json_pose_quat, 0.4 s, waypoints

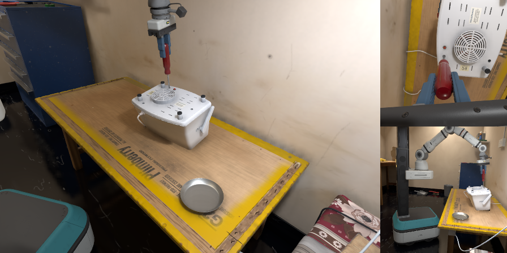R 558 -429 319, 11 -6 -99, -96 24 -13, 25. Base. Camera -262 -711 528, 83 18 -52, 23 -97 4
{"arm": {"position": [0.558, -0.429, 0.319], "rotation": [0.025, -0.614, 0.787, -0.061], "gripper": 0.025}, "base": [0.000, 0.000, 0.000]}

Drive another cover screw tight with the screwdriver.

{"arm": {"position": [0.560, -0.429, 0.313], "rotation": [0.061, -0.170, 0.983, -0.040], "gripper": 0.000}}
